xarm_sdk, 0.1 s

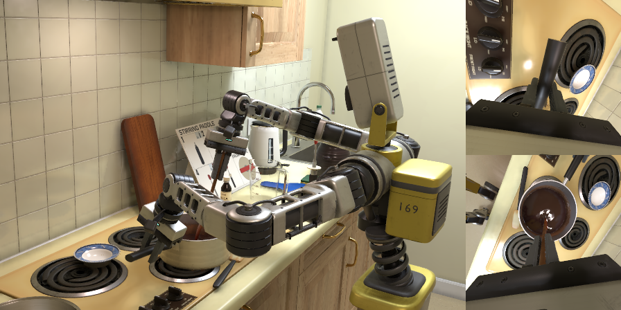R 449 136 238, 12 22 -97, 69 68 24, 9. L 465 402 93, 41 4 -91, 91 2 42, 23. Base. Camera -375 1341 673, 52 -81 -25, -83 -55 4
right.set_servo_cartesian([448.9, 135.7, 237.9, 166.2, -3.8, 135.6])
right.set_gripper_position(67)
left.set_servo_cartesian([465.3, 402.4, 92.5, 155.5, -1.7, 91.9])
left.set_gripper_position(177)
base.move(0.0, 0.0, 0.0)

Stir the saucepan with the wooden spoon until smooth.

right.set_servo_cartesian([421.9, 126.1, 241.1, 169.0, -5.0, 135.7])
right.set_gripper_position(0)
left.set_servo_cartesian([465.7, 402.2, 92.3, 155.4, -1.6, 92.2])
left.set_gripper_position(134)
base.move(-0.1, 0.0, 0.0)
